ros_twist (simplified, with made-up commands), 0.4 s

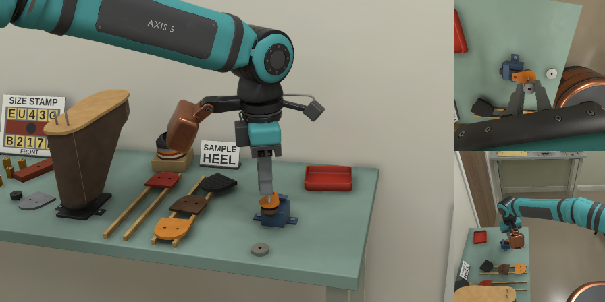R 419 -558 95, 0 0 -100, -100 -1 0, 21. Camera -441 -499 534, 92 0 -40, -3 -100 -7

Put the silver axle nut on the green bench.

twist: {linear: {x: -0.041, y: 0.090, z: -0.036}, angular: {x: 0.00, y: 0.01, z: -1.52}}
gripper: {position: 0.000}
